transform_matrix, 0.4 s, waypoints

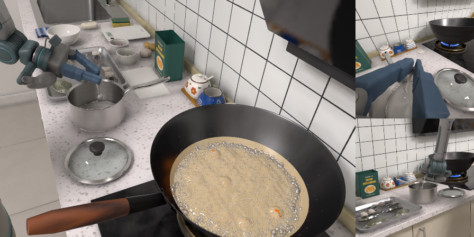R 507 -149 1026, 25 -92 -31, -93 -14 -34, 5. Camera -142 -592 1470, 76 23 -61, 32 -94 6
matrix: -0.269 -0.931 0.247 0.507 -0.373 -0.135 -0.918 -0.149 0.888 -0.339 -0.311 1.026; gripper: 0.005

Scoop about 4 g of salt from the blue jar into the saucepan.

matrix: -0.068 -0.954 0.294 0.527 -0.174 -0.278 -0.945 -0.132 0.982 -0.116 -0.147 1.031; gripper: 0.000
